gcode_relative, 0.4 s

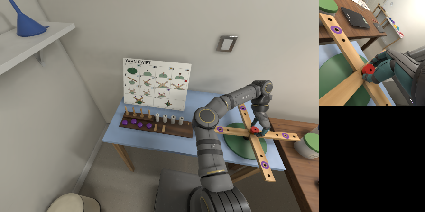R 415 -247 117, 1 -2 -100, -95 -33 0, 27, tips 14 19 104, 18 59 105, 3 59 105. Base. Camera 17 170 683, 64 11 -76, 17 -99 0

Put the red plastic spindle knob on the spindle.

G91 G1 X-0.1 Y0.0 Z0.5 A-0.1 B0.2 C-1.1 S11.9
